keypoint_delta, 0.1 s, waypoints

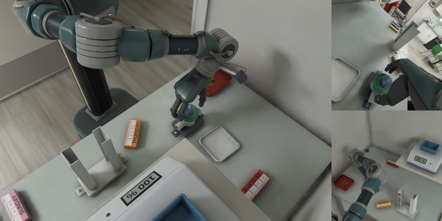R 71 648 459, 1 100 1, -80 1 -60, 72, tips 20 4 125, 24 90 126, 6 92 125, -10 42 58, -22 41 53. Camera 738, -1 82 57, 100 1 0

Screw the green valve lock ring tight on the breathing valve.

R478440515527496503524500456t496492500i500509500m500507500r500499505l501499504
